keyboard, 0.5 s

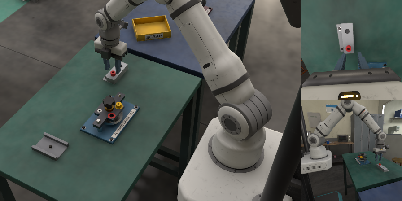R -146 1026 1159, 0 100 -1, 90 0 -44, 35. Base. Camera 1099, 0 72 69, 100 0 0

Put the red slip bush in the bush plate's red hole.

> a2 f6 w14 q3
